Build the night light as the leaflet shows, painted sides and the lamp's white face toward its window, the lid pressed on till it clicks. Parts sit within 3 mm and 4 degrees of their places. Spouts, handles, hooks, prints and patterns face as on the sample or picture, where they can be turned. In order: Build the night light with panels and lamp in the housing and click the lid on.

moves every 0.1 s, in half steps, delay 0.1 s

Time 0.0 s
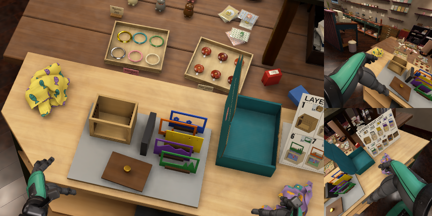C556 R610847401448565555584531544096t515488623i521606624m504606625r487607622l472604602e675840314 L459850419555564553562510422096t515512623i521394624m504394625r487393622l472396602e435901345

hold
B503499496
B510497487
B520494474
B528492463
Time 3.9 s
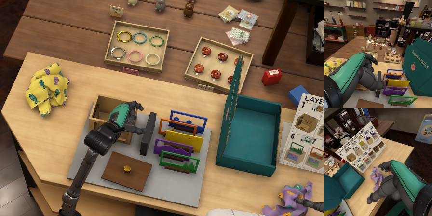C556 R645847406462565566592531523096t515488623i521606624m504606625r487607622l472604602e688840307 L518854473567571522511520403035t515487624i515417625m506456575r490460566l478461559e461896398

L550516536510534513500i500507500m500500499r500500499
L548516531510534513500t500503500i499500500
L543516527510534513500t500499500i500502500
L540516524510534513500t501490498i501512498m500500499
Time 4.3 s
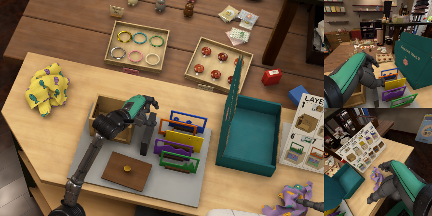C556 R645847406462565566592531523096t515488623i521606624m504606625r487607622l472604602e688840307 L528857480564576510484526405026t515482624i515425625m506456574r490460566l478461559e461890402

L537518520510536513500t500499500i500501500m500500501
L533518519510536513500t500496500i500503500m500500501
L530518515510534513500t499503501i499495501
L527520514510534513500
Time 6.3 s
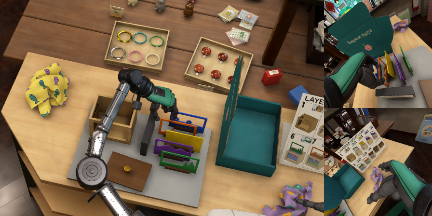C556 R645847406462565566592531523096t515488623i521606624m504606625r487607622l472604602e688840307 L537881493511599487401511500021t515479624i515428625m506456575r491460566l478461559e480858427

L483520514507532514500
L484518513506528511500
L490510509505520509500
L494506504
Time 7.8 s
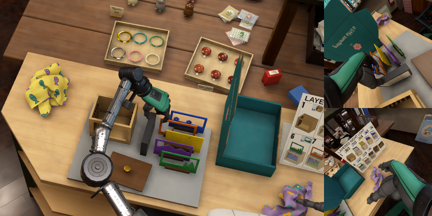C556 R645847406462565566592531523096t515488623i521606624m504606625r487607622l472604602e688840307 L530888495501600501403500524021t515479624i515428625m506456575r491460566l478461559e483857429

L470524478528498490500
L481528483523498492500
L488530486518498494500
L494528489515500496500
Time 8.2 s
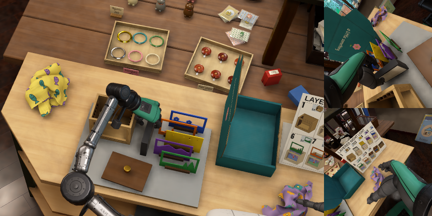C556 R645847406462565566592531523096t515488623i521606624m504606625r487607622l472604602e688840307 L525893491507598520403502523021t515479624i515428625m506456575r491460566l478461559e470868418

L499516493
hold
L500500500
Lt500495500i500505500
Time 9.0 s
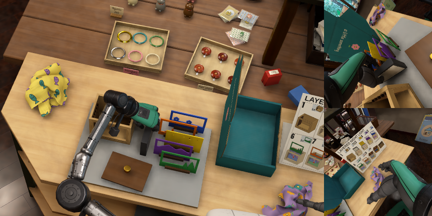C556 R645847406462565566592531523096t515488623i521606624m504606625r487607622l472604602e688840307 L524896490508597524403503523014t515474624i515432625m506456574r491460566l478461559e467872415

Lt500496500i500505500
Lt500496500i500505500
Lt500498499i500503499
Lt500494498i501507498m500500498r500499499l500500499
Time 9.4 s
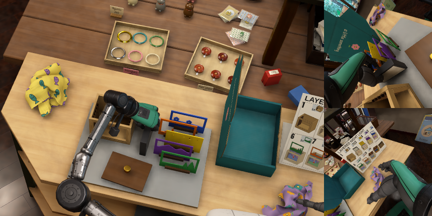C556 R645847406462565566592531523096t515488623i521606624m504606625r487607622l472604602e688840307 L524896490508597524403503523010t515471624i515436626m506456574r491460566l478461559e467872415

Lt501490497i502511496m500500497r500500497l501500497
L501488498
L501468498t501489497m500500497r500500497
L501442498m500500497r500500497l501499498
L500416500m500500497l501500498
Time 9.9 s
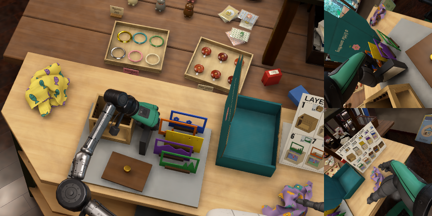C556 R645847406462565566592531523096t515488623i521606624m504606625r487607622l472604602e688840307 L524893490508597524403503523009t515471624i516437625m506456571r491460563l479461557e467872415

L501398498m500500497r499500497l500500498
L501388498m500500497r499500497l500500498
L497398501500494500500
L491416507500484500500m500500497r500499498l500499498
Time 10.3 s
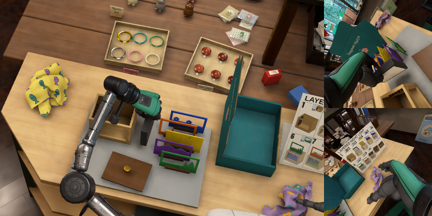C556 R645847406462565566592531523096t515488623i521606624m504606625r487607622l472604602e688840307 L524874490508597524403503523009t515470624i516437625m506456568r490460559l479460554e471863419

L485444511500474500500
L479468513500466500500m500500497r500499498l500499498
L476484516500462500500
L475492518500462500500
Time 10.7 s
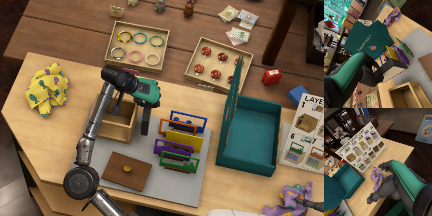C556 R645847406462565566592531523096t515488623i521606624m504606625r487607622l472604602e688840307 L521861492504597525400503507009t515470624i516437625m506456565r490459557l479459552e473858419

L476498516500462500500m500499499r500498499l500499499
L476500516500462500500
L476502516502462501500
L476502516502462501500
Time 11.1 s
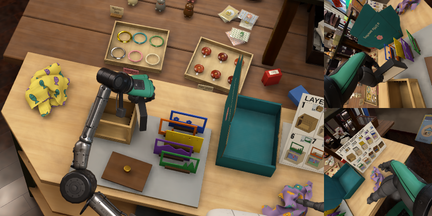C556 R645847406462565566592531523096t515488623i521606624m504606625r487607622l472604602e688840307 L516861496497597525402503479009t515470624i516437625m506455563r490458556l478458551e471860417

L476502516500462500500
L476500516500462500500
L476502516500462500500
L476500516500462500500
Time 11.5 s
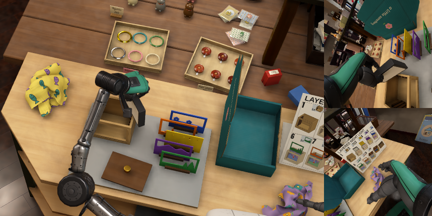C556 R645847406462565566592531523096t515488623i521606624m504606625r487607622l472604602e688840307 L510861500490597524412503453009t515470624i516437625m506455563r490457556l478458551e469862416

L477502518500462500500
L477502518502462501500
L476502516501462503500
L476500516499462502500e503500503
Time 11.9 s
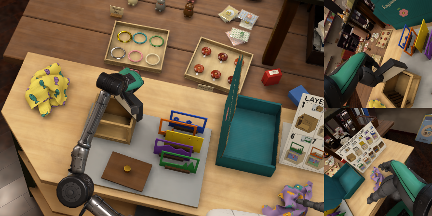C556 R645847406462565566592531523096t515488623i521606624m504606625r487607622l472604602e688840307 L505862503484597520428503430009t515470624i516437625m506455563r490457556l478458551e469863415

L478500517500462500500e504500506
L477502518500462500500
L475500518502462501500
L476502516500460500500
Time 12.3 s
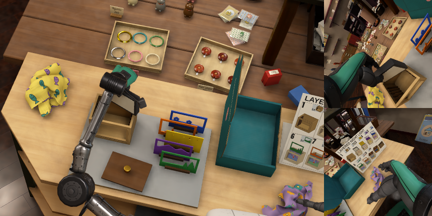C556 R645847406462565566592531523096t515488623i521606624m504606625r487607622l472604602e688840306 L500862507479597515450503413009t515470624i516437625m506455563r490457556l478458551e469862416

L476500516500464500500
L478502515499468502500
L485500511501476503500
L491500505502486501500
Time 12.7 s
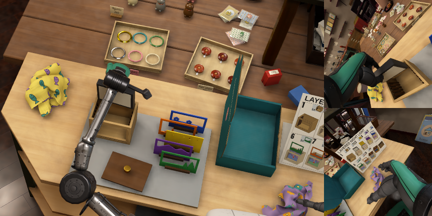C556 R645847406462565566592531523096t515488623i521606624m504606625r487607622l472604602e688840307 L495863510476597509474502403009t515470624i516437625m506455563r490457556l478458551e471860417

L497498501500494500500
hold
L500498500
hold
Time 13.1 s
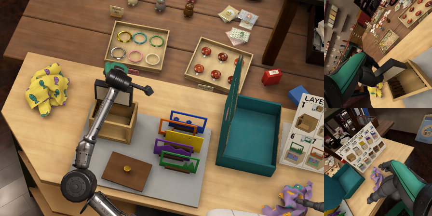C556 R645847406462565566592531523096t515488623i521606624m504606625r487607622l472604602e688840306 L494863511475597507481502402009t515470624i516437625m506455563r490457556l478458551e471859418

hold
hold
L503500499
L504504500
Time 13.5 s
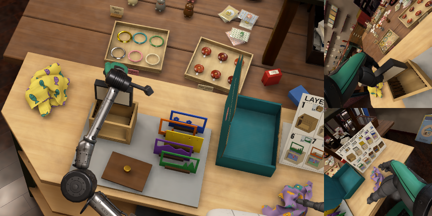C556 R645847406462565566592531523096t515488623i521606624m504606625r487607622l472604602e688840306 L494863511475597507481502402009t515470624i516437625m506455563r490457556l478458551e471859418

L506506501
L509506499499498502500
L509506499
L509506499497500501500
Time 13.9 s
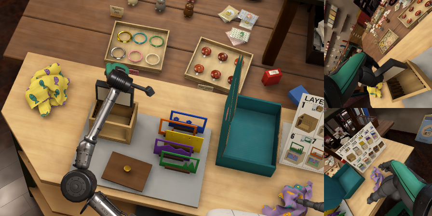C556 R645847406462565566592531523096t515488623i521606624m504606625r487607622l472604602e688840307 L495865511475597507481502402009t515470624i516437625m506455563r490457556l478458551e471859418

L504508500
L502510501
L499510502
L500508504
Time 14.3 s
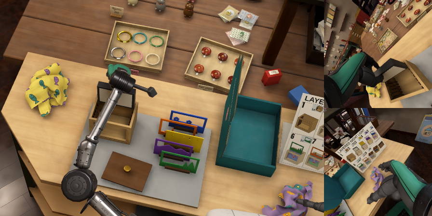C556 R645847406462565566592531523096t515488623i521606624m504606625r487607622l472604602e688840307 L496867511474596506481501402009t515470624i516437625m506455563r490457556l478458551e471859418

L502508505
L501510503t502490497
L500510500
L500510500
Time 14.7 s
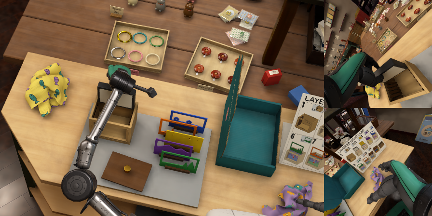C556 R645847406462565566592531523096t515488623i521606624m504606625r487607622l472604602e688840306 L496869512474596505481501402009t516470624i516437625m506455563r490457556l478458551e471860418

L501510498
L501512498
L500510500
L500510500
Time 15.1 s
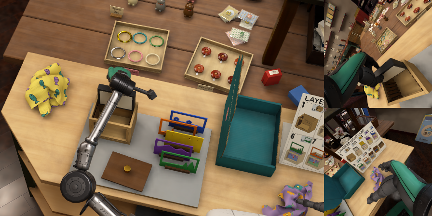C556 R645847406462565566592531523096t515488623i521606624m504606625r487607622l472604602e688840307 L496871512474596506481501402009t516470624i516437625m506455563r490457556l478458551e470862418

L501510498
L499510497
L499510497
L500510500
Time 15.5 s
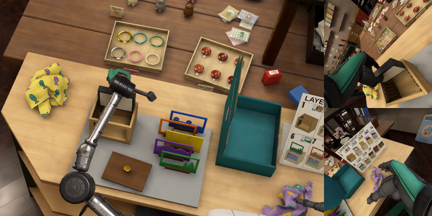C556 R645847406462565566592531523096t515488623i521606624m504606625r487607622l472604602e688840307 L496874512474597506481501402009t516470624i516437625m506455563r490457556l478458551e470863417

L500510500
L500510500
L501510498
L501510498
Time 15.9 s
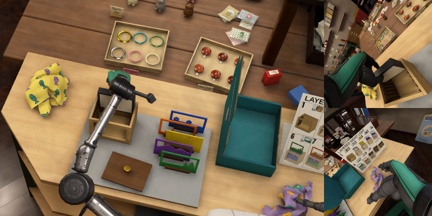C556 R645847406462565566592531523096t515488623i521606624m504606625r487607622l472604602e688840307 L496876512474597506481501402009t516470624i516437625m506455563r490457556l478458551e469864417

L500510500
L500510500
L500512500
L499512497
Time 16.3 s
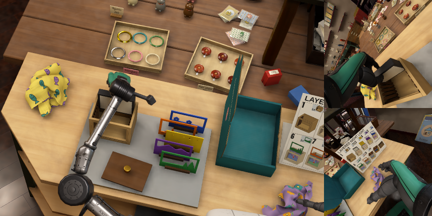C556 R645847406462565566592531523096t515488623i521606624m504606625r487607622l472604602e688840306 L496879512474597506481501402009t516470624i516437625m506455563r490457556l478458551e469866416

L498510499
L500508500
L500510500
L501510498
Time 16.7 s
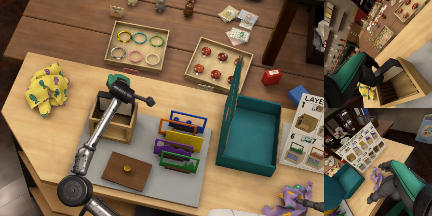C556 R645847406462565566592531523096t515488623i521606624m504606625r487607622l472604602e688840306 L496881512475597506481501402009t516470624i516437625m506455563r490457556l478458551e468867416

L500510500
L500510500
L500512500
L501512498
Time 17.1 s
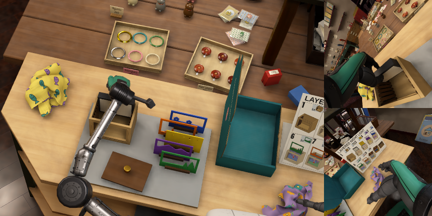C556 R645847406462565566592531523096t515488623i521606624m504606625r487607622l472604602e688840306 L496884512474597506481501402009t516470624i516437625m506455563r490457556l478458551e468868416

L501510498
L500510500
L500510500
L500498500
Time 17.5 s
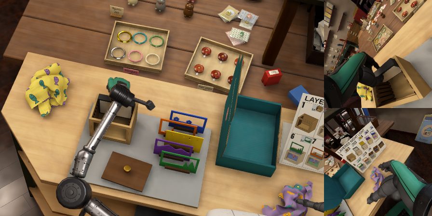C556 R645847406462565566592531523096t515488623i521606624m504606625r487607622l472604602e688840307 L496886512475597506481501402009t516471624i516437625m506455563r490457556l478458551e467869415

Li500508498
hold
hold
hold
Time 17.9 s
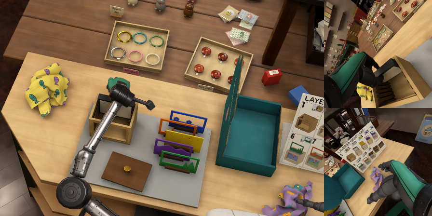C556 R645847406462565566592531523096t515488623i521606624m504606625r487607622l472604602e688840307 L496886512475597506481501402010t516471624i515437625m506455563r490457556l478458551e467869415

hold
Lt501491498i501507498
Lt500497500i500502500
Lt500501500i500499500
Lt500501500i500498500
L500500500t500502500i500498500
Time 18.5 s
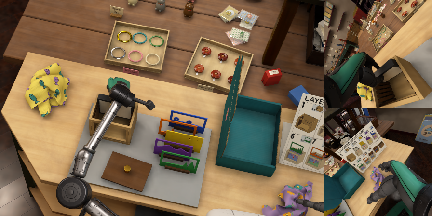C556 R645847406462565566592531523096t515488623i521606624m504606625r487607622l472604602e688840306 L496886512475597506481501402012t515472624i515436625m506455563r490457556l478458551e467869415

Lt500502500i500498500
Lt500504500i500495500m500501503r500501502l500501502
Li500495500m500500504r500501504l500501503
Lt500503500m500500506r500503505l501502506
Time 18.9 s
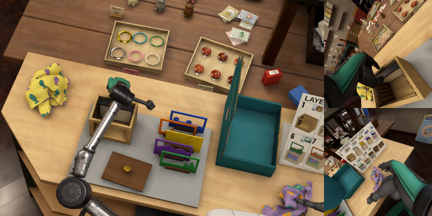C556 R645847406462565566592531523096t515488623i521606624m504606625r487607622l472604602e688840306 L496886512475597506481501402016t515475624i515432625m506456564r490458557l478459552e467869415

Li500498500m500500506r500501506l500501504
L500496500m500500506
L500480500m500500502r500500504l500500502
L503464497501500498500t500497500i500502500m500501504r500500503l501501503
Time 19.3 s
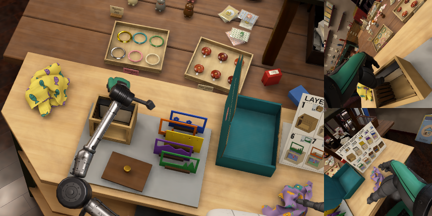C556 R645847406462565566592531523096t515488623i521606624m504606625r487607622l472604602e688840307 L496885512474597505481501402019t515477624i515429625m506456571r490460563l478460556e467869415

L519462491498500488500t500495500i500504500l501501503
L537470485497500477500
L549484482494502469500t500496500i500504500
L556496481493502466500t500499500i500502500
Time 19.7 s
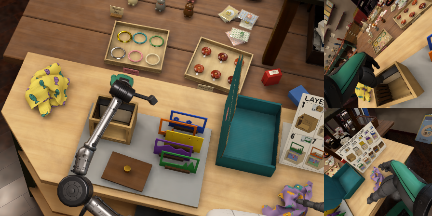C556 R645847406462565566592531523096t515488623i521606624m504606625r487607622l472604602e688840306 L503878509488599503481501402012t515472624i515433625m506457574r490460566l479461559e468866416

L557504479492502464500t500497499i500504499m500500499
L557506479493500465500t500499500i500501500m500499500
L557506479493500465500t500499500i500502500
L557508479493502465500t500495499i500505499m500500498r500500498l500500499
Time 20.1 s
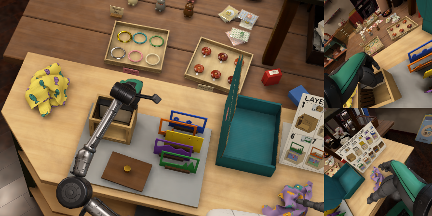C556 R645847406462565566592531523096t515488623i521606624m504606625r487607622l472604602e688840307 L515879505510599499481501402010t515470624i516435625m507457574r490460566l479461559e468867415

L557508479492502464500t500500501i500501500m499500500r500500501l500500501
L557508479492500464500t500498500i500501500r499500500l501500500
L559508480492500464500t500495499i500504499m500500499r500500499l500500499
L557508479494502463500t500501500i500499500m500500501r500500501l501500500
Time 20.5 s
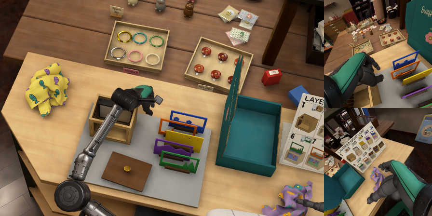C556 R645847406462565566592531523096t515488623i521606624m504606625r487607622l472604602e688840306 L528881500535593493480500402007t515469624i516437625m506456574r490460566l479461560e466871414

L557510479494502463500i499498501r500500501l500500501
L557510479493502465500l500500501
L559510480493502465500
L557510479493500466500
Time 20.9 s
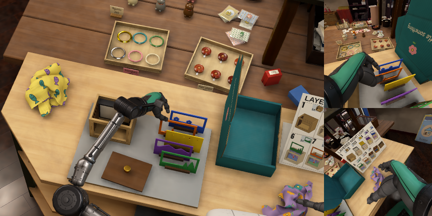C556 R645847406462565566592531523096t515488623i521606624m504606625r487607622l472604602e688840307 L541882496558581488479501402008t515470624i515436626m506457574r490460566l479461560e465876412

L546508483493500471500
L533504488496500479500
L518502493498500488500
L509500495499500493500
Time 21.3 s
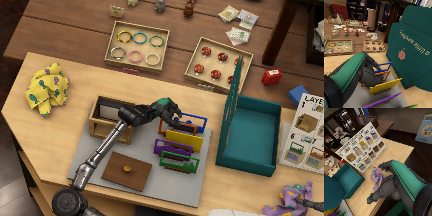C556 R645847406462565566592531523096t515488623i521606624m504606625r487607622l472604602e688840307 L550883492571569485479500402009t515470624i515436626m506457574r490460566l479461560e464879410

hold
hold
L500500500
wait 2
L508508482502498512500
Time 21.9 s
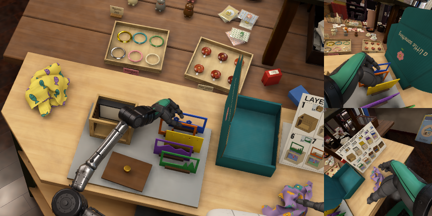C556 R645847406462565566592531523096t515488623i521606624m504606625r487607622l472604602e688840306 L551883492573567485479500402009t515470624i515436626m506457574r490460566l479461560e464880410

L515516465504494521500
L519524460504490526500
L519530467503490523500
L515534480503494519500
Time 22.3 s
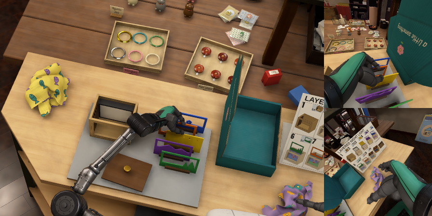C556 R645847406462565566592531523096t515488623i521606624m504606625r487607622l472604602e688840307 L554888486563577490484500401009t515470624i515436626m506457574r490460566l479461560e464881409

L512532492503496514500
L507520499
hold
hold
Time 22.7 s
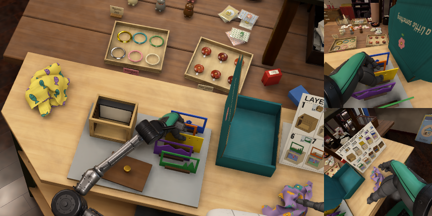C556 R645847406462565566592531523096t515488623i521606624m504606625r487607622l472604602e688840307 L556893484557582492486500401009t515470624i515436626m506457574r490460566l479461560e464881409

Lt500497500i501504500
Lt500495500i501507500
hold
Lt500496500i501507499
Lt500496500i501507500
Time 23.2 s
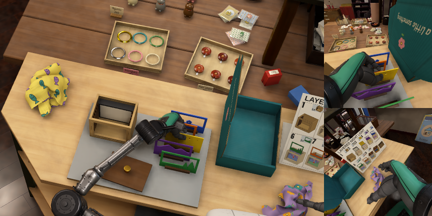C556 R645847406462565566592531523096t515488623i521606624m504606625r487607622l472604602e688840307 L556893484557582492486500401002t515466624i516441626m506457574r490460566l479461560e464881410

Lt500496500
Lt499496500i500505500
Lt499496500
Lt500497499i501506498m500500499r500500499
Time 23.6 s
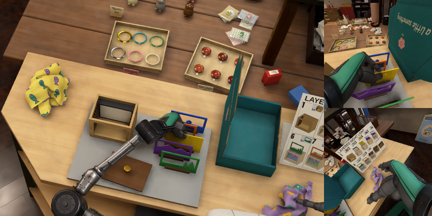C556 R645847406462565566592531523096t515488623i521606624m504606625r487607622l472604602e688840306 L556893484557582492486500401000t515462625i516447626m506456574r490460566l479461560e464881410

Lt501495498i501508498m500500497r500500497l501500498
L500496500l501500497
L501480498t501493498i501508498m500500497r500500497
L498458499i501506498m500500497r500500497l500500497
L494436499m500500497r500500497
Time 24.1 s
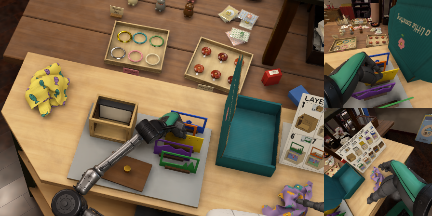C556 R645847406462565566592531523096t515488623i521606624m504606625r487607622l472604602e688840307 L556892484557582492486500401000t515463625i517450625m506456571r490460563l479461557e464880410

L489422500
L484404502m500500497r500499498l500499498
L476394505
L459398511
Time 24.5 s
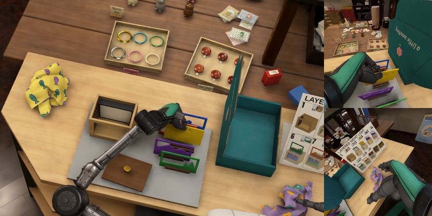C556 R645847406462565566592531523096t515488623i521606624m504606625r487607622l472604602e688840306 L553876484557582492486500401000t515462624i517448626m506456568r490460560l479461555e465875412

L441414516499500502500
L418450528
L404484537501500503500
L393504541500500504500
